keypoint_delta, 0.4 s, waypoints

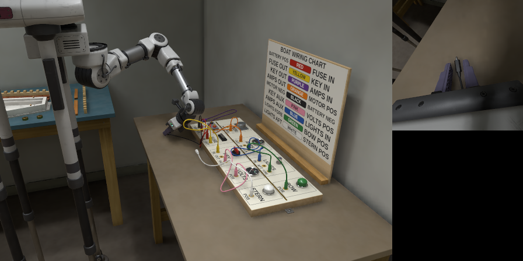R -139 684 1413, -58 70 42, 59 0 81, 23. Base. Camera 700, 0 43 90, 100 1 0

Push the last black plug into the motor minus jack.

R499502500513500518487500481 B499499500
